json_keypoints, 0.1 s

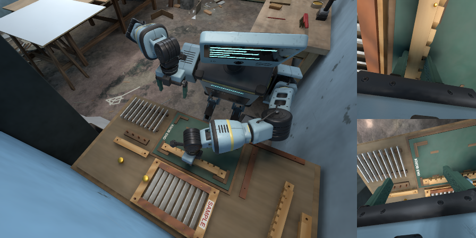R 376 -212 1142, 0 0 -100, 0 100 0, 110. L 558 -41 914, 0 1 -100, -100 5 0, 34. Base. Camera 810 55 1675, -48 -28 -83, -42 90 -6
{"right": {"points": [376.2, -212.4, 1262.3, 376.3, -277.4, 1142.3, 376.4, -147.4, 1142.3]}, "left": {"points": [557.1, -41.8, 1034.4, 530.5, -39.6, 914.3, 584.8, -42.5, 914.5]}, "base": [0.0, 0.0, 0.000]}

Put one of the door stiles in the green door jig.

{"right": {"points": [376.0, -212.8, 1262.3, 376.2, -277.8, 1142.3, 376.2, -147.8, 1142.3]}, "left": {"points": [558.7, -41.6, 1031.5, 549.2, -40.2, 911.5, 569.2, -41.2, 911.6]}, "base": [-0.1, -0.1, 0.000]}
